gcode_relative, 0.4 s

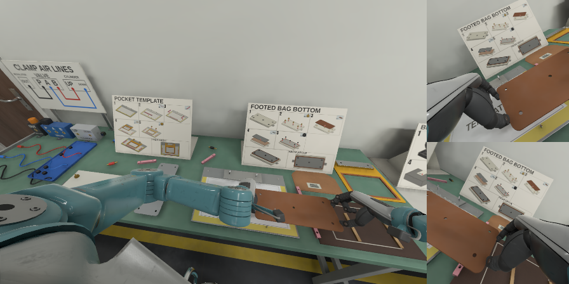R 497 -223 78, -8 30 -95, 94 33 2, 25, tips 15 19 124, 15 74 126, 6 43 75. L 408 32 77, 12 -28 -95, -94 -33 -2, 25, tips 15 -19 125, 15 -74 126, 6 -44 74. Base. Head 28 41. Camera 132 39 554, 67 36 -65, 47 -88 0

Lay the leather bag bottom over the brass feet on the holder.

T1 G91 G1 X0.0 Y0.0 Z0.0 A0.0 B0.0 C0.0 S24.3
T1 M100 (thumb) -0.6 -0.2 0.9
T1 M100 (index) 0.6 0.8 -1.0
T2 G91 G1 X0.0 Y0.0 Z0.0 A0.0 B0.0 C0.0 S23.8
T2 M100 (index) -0.3 0.2 -1.0
M100 (base) -5.5 16.3 0.0
